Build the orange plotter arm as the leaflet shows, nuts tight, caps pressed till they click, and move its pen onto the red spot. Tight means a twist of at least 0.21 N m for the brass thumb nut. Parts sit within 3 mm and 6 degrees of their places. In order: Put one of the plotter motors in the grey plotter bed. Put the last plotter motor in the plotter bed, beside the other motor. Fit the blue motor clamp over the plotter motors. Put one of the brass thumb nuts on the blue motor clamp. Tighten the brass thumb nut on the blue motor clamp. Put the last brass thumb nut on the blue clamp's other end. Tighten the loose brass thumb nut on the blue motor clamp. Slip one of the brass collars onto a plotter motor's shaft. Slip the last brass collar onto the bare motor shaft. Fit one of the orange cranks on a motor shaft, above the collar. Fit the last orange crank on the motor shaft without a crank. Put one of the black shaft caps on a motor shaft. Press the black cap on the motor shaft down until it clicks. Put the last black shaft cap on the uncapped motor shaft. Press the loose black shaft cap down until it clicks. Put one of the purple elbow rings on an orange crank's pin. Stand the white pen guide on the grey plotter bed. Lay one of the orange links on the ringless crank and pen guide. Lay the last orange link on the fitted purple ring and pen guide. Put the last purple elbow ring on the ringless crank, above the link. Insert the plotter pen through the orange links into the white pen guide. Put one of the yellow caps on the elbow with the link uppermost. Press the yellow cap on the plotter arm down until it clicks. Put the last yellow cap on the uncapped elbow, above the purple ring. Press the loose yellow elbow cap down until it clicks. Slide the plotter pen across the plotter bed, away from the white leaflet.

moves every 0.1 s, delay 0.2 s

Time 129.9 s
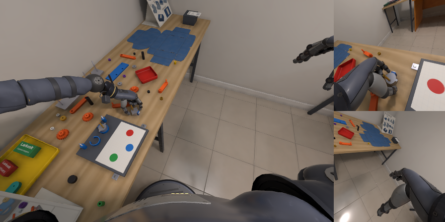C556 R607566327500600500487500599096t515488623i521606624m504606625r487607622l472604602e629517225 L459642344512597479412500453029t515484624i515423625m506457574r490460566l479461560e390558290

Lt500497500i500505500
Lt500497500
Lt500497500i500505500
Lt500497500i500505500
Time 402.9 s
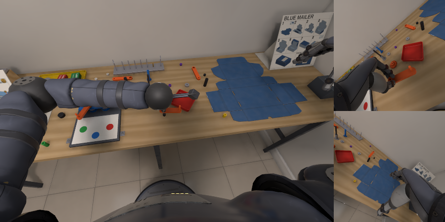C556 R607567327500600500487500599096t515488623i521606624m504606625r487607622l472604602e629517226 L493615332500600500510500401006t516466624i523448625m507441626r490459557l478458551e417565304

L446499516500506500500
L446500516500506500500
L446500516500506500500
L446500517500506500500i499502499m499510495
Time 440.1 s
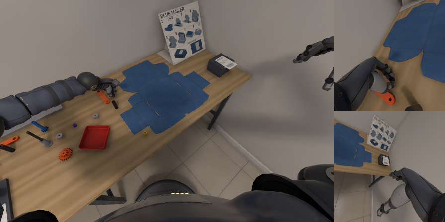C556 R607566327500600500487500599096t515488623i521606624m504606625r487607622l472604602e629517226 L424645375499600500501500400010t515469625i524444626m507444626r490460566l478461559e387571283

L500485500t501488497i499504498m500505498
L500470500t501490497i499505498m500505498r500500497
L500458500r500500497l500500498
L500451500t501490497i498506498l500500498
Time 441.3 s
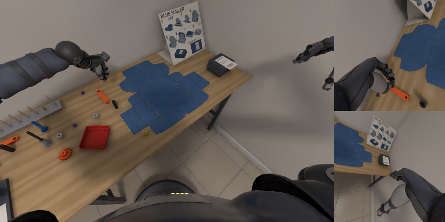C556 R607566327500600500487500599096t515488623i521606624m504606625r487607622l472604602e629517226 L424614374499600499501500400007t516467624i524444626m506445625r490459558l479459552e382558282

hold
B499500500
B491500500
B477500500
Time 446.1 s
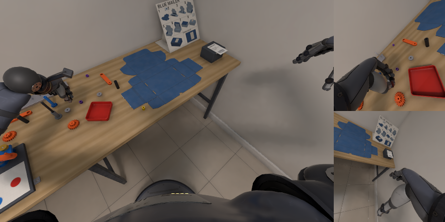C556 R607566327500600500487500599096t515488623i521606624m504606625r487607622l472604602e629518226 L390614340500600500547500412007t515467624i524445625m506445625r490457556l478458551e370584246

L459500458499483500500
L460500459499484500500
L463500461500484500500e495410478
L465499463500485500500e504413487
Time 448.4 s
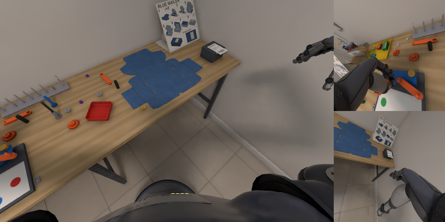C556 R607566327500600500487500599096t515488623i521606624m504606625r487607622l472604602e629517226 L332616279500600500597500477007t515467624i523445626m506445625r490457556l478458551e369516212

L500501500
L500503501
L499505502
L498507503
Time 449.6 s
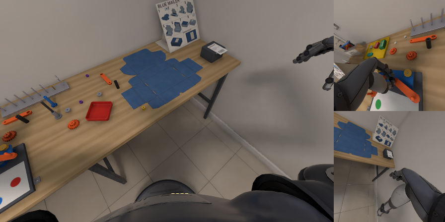C556 R607566327500600500487500599096t515488623i521606624m504606625r487607622l472604602e629518226 L331623281500600500597500477007t515467624i523445626m506445625r490457556l478458551e366523214

L500501499
hold
L501501499
L501501500
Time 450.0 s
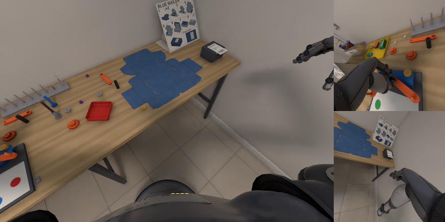C556 R607566327500600500487500599096t515488623i521606624m504606625r487607622l472604602e629518226 L331624281500600500597500477007t515467624i523445626m506445625r490457556l478458551e366524215

L500502501
hold
L499502501t499486495i499505498m499508495
L499502500
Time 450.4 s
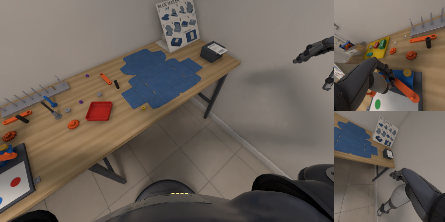C556 R607566327500600500487500599096t515488623i521606624m504606625r487607622l472604602e629518226 L331624282500600500597500477007t515467624i523445626m506445625r490457556l478458551e366524215

L499503499
hold
L500504500
hold
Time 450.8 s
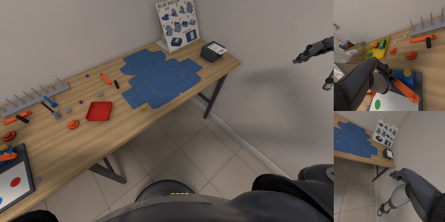C556 R607566327500600500487500599096t515488623i521606624m504606625r487607622l472604602e629518226 L331624281500600500597500477007t514467624i523445625m506445624r490457556l478458551e365524215

hold
L500503500
L499501501
L499501500
L499502498
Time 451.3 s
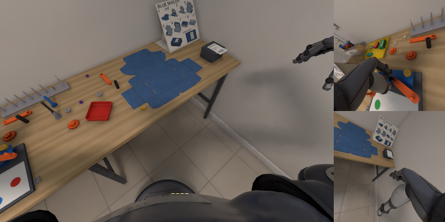C556 R607566327500600500487500599096t515488623i521606624m504606625r487607622l472604602e629518226 L331624282499600500597501477007t514467624i523445625m506445624r490457556l478458551e365524215

L500502498
L501502499
L502502500
L501502501
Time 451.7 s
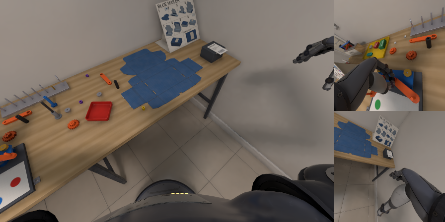C556 R607566327500600500487500599096t515488623i521606624m504606625r487607622l472604602e629517226 L331624281500600500597500477007t514467624i524445625m506445624r490457556l478458551e365524215

L500502502
L498502502
L498502500
L499502498
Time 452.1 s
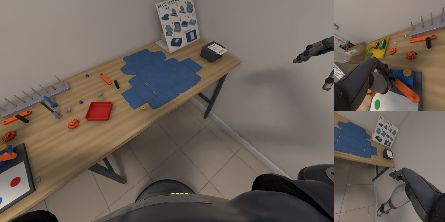C556 R607566327500600500487500599096t515488623i521606624m504606625r487607622l472604602e629518226 L331624282500600500597500477007t514467624i524445625m505445624r490457556l478458551e365524215

L500502497
L502502498
L502502500
L502501502
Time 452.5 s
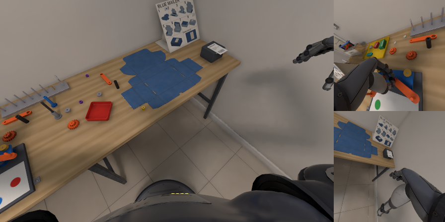C556 R607566327500600500487500599096t515488623i521606624m504606625r487607622l472604602e629517226 L331624281500600500597500477007t514467624i524445625m506445624r490457556l478458551e365524215

L500501503
L499502503
L499502501
L500502499
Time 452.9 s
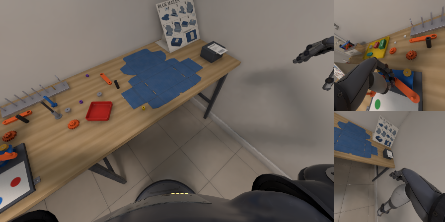C556 R607566327500600500487500599096t515488623i521606624m504606625r487607622l472604602e629518226 L331625282500600500597500477007t514467624i524445625m505444624r490457556l478458551e365524215

hold
hold
Lt501490497i499504499m500506498
Lt500496499i500501499m500502499
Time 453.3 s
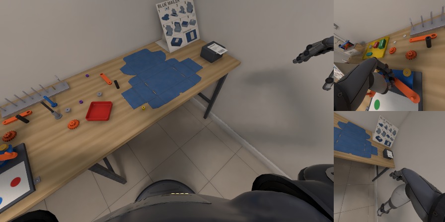C556 R607566327500600500487500599096t515488623i521606624m504606625r487607622l472604602e629518226 L331625281500600500597500477007t514467624i524445625m505444624r490457556l478458551e365525215

Lt500501500i500499500m500499500
Lt500502500i500498500m500498500
Lt500503500i500497500m500497500
Lt500504500i500496500m500496500
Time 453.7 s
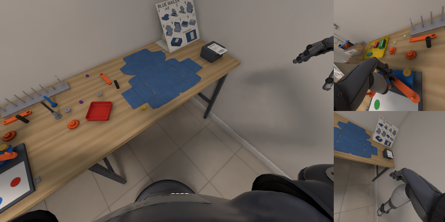C556 R607566327500600500487500599096t515488623i521606624m504606625r487607622l472604602e629518226 L331625281500600500597500477009t514468624i524444625m506443625r490457556l478458551e365525215

Lt501507500i500490500m500491500r500500503l500502504
Lt501503500r500501504l500501503
Lr500502507l501502506
Lm501498501r500501504l500501503
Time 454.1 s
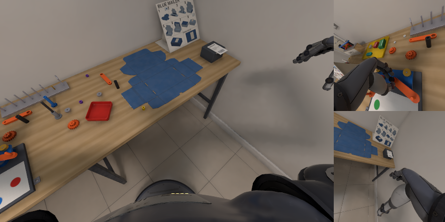C556 R607566327500600500487500599096t515488623i521606624m504606625r487607622l472604602e629517226 L331625281500600500597500477019t514472624i524439625m506438625r490457557l478458551e365525215

Lr500499503l500500503
L500498500r500500502l500500502
L500496500r500500502
L500492500
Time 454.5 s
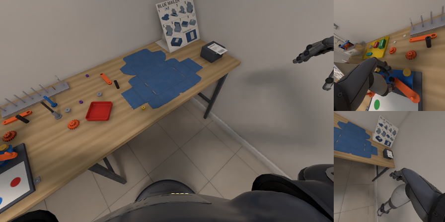C556 R607566327500600500487500599096t515488623i521606624m504606625r487607622l472604602e629517226 L331625281500600500597500477026t515473624i524433625m506433625r490459563l478460557e365525215

L498488501r500501501l500500501
L493487502r500501501
L490490503
L490494503r500500501l501501501
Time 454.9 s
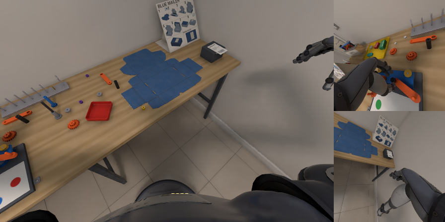C556 R607566327500600500487500599096t515488623i521606624m504606625r487607622l472604602e629517226 L331622282500600500597500477026t515473624i524433625m507433626r490459565l478460558e366522214

L491497503
L495499502
hold
hold
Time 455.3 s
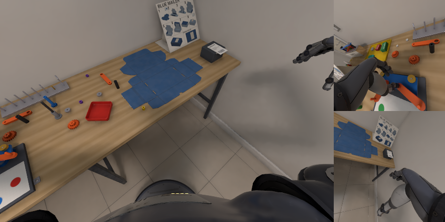C556 R607566327500600500487500599096t515488623i521606624m504606625r487607622l472604602e629517226 L327619283500600500597500477026t515473624i524433625m507433626r490460566l479461560e366522215

hold
hold
L500502499
L499505499
L499507499
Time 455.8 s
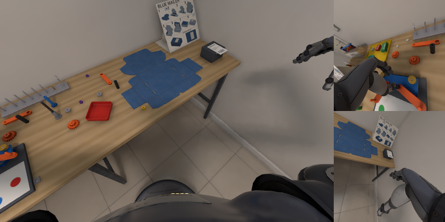C556 R607566327500600500487500599096t515488623i521606624m504606625r487607622l472604602e629517226 L326619283500600500597500477026t515473624i524433625m507433626r490460566l479461560e366522215

L499508499
L500507500
L500506500
L500506500
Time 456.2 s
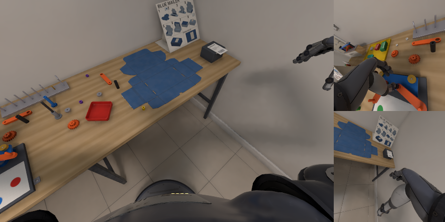C556 R607566327500600500487500599096t515488623i521606624m504606625r487607622l472604602e629517226 L326622283500600500597500476026t515473624i524433625m507433626r490460566l479461560e366524215

L500508500t501500501
L499511500
L499513499t501501501
L499514499
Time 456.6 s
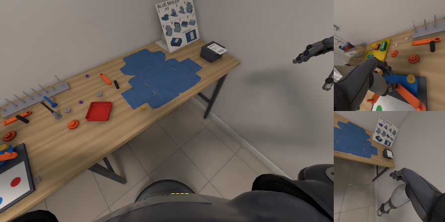C556 R607566327499600500487500599096t515488623i521606624m504606625r487607622l472604602e628518226 L325623283500600500597500477025t514473624i524433625m507433626r490460566l479461560e364525216

L499515499
Lt502502501
hold
hold
L499512499t503503502
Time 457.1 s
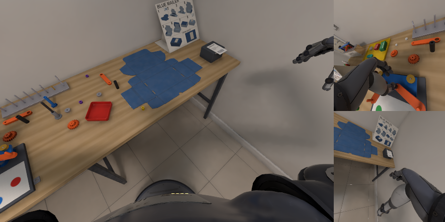C556 R607567327499600500487500599096t515488623i521606624m504606625r487607622l472604602e628518226 L325623284500600501597500476025t514473624i524433625m507433626r490460566l479461560e364526216

L499509499
L499505499
L500500499
L500495500
L501491501t501503500
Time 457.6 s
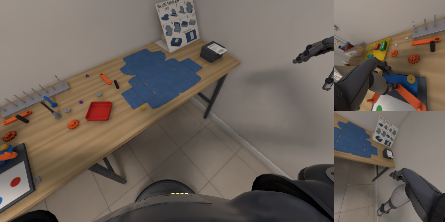C556 R607566327500600500487500599096t515488623i521606624m504606625r487607622l472604602e629518226 L326623283500600500597500477025t515473625i524433625m507433626r490460566l479461560e365525216

L501490501t499500499
L501492501t499499499
Lt499498499
L500499500
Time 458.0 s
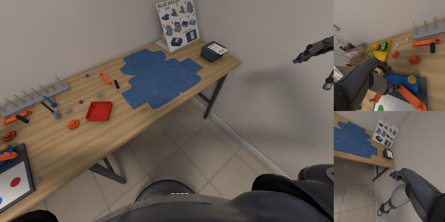C556 R607566327500600500487500599096t515488623i521606624m504606625r487607622l472604602e629517226 L326620283500600500597500477028t516476625i524433625m507433626r490460566l479461560e366522215

hold
hold
hold
L503496504500501500500t499503500i500497500m500497500
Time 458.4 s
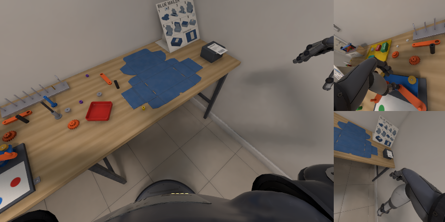C556 R607566327500600500487500599096t515488623i521606624m504606625r487607622l472604602e629517226 L326619283500600500597500477026t516474624i524433625m507433626r490460566l479461560e367521215

L507492511500504500500
L514488522500508500500
L522484531500511500500t500501500
L527484538500514500500
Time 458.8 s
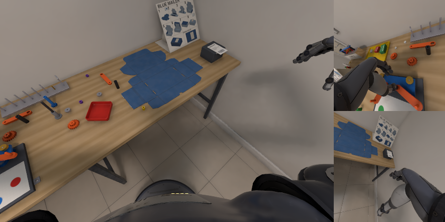C556 R607566327500600500487500599096t515488623i521606624m504606625r487607622l472604602e629518226 L329616287500600500596500472031t515476624i524430625m507430626r490460566l479461560e367521215

L529486543500516500500
L530489545500517500500
L530493544500517499500
L525497537500514499500e490569507
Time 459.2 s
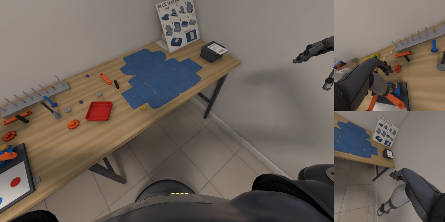C556 R607566327500600500487500599096t515488623i521606624m504606625r487607622l472604602e629517226 L339610302500600500589500455032t515476624i524430625m507430626r490460566l479461560e364526217

L519499529501511500500e497585508
L518500527501510500500e504575517
L521501532500512500500
L528500541500515501500
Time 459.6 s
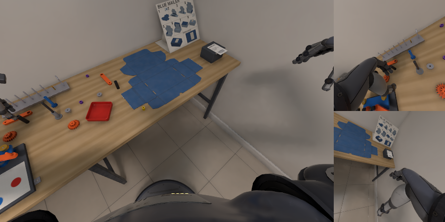C556 R607567327500600500487500599096t515488623i521606624m504606625r487607622l472604602e629518226 L351609318500600500577499436032t515476624i524430625m507430626r490460566l479461560e361556221

L532503545501516501500
L531508544501516500500
L528517540500515500500
L525527537501514500500
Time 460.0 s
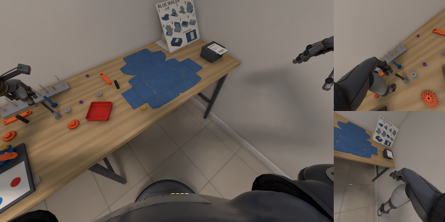C556 R607566327500600500487500599096t515488623i521606624m504606625r487607622l472604602e629518225 L364609337500600499559500419032t515476624i524430625m507430626r490460566l479461560e366577237

L524533535501513500500
L524535534501513500500e520521526
L521534530501511500500
L516530524501509500500
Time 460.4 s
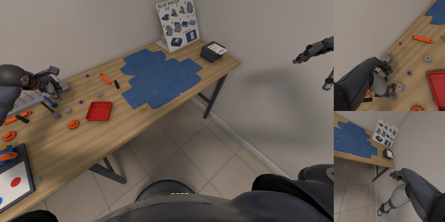C556 R607566327500600500487500599096t515488623i521606624m504606625r487607622l472604602e629517226 L375621354500600499540499409032t515476624i524430625m507430626r490460566l479461560e374586252

L510521515501506500500
L504513506
L500507501e499499500
L499503499500500500500
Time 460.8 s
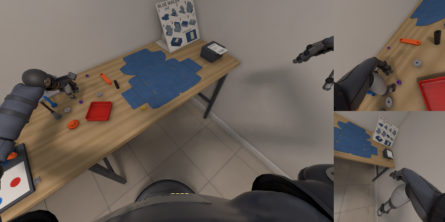C556 R607566327500600500487500599096t515488623i521606624m504606625r487607622l472604602e629517225 L382632363500600499529499404032t515476624i524430625m507430626r490460566l479461560e381592260

hold
L500500500
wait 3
L500504499
L500509498
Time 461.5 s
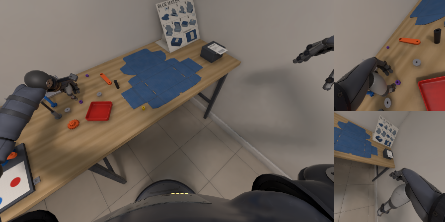C556 R607566327500600500487500599096t515488623i521606624m504606625r487607622l472604602e629518226 L382633363500600500529500404032t515476624i524430625m507430626r490460566l479461560e380592260

L500515497
L500521497501500500500
L500521499
L500517500
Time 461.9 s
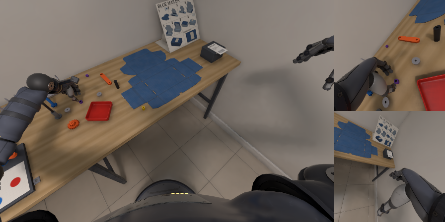C556 R607566327500600500487500599096t515488623i521606624m504606625r487607622l472604602e629518226 L382637363500600499529500404032t515476624i524430625m507430626r490460566l479461560e381593259

L500511500
L500506500
hold
hold
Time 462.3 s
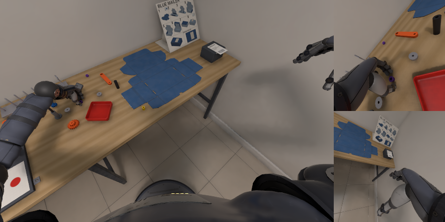C556 R607566327500600500487500599096t515488623i521606624m504606625r487607622l472604602e629518226 L382645362500600501529501404032t515477624i524430625m507430626r490460566l479461560e382595259

hold
L500501500t500496500i500505500m500505500
L500500499t500495500
Li500505500m500506500
L500500500t500496500i500506500m500506500
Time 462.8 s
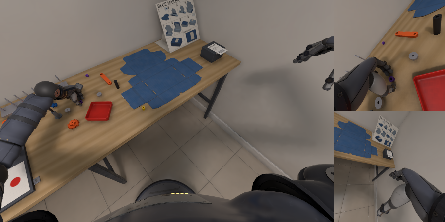C556 R607566327500600500487500599096t515488623i521606624m504606625r487607622l472604602e629518226 L382645363500600500529500404028t515475624i524432626m507432626r490460566l479461560e382595259

Lt500496500i500505500m500506500
Lt500496500i500506500m500506500
Lt500496500i500506500m500506500
Lt500495500i500506500m500506500
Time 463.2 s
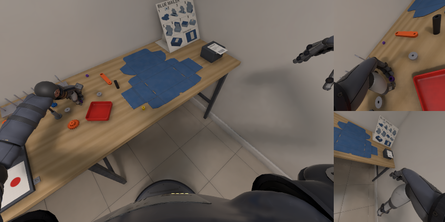C556 R607566327500600500487500599096t515488623i521606624m504606625r487607622l472604602e629518226 L382645362500600500529500404018t515471624i524438626m507439626r490460566l479461560e382595259

Lt500499500i500506500m500506500
L500500500t500496499i499502499m500502499
L501499500t501490497i499504498m499504497r500500498l500499498
L504493500t501483495i498505497m499505496r500500497l500500497
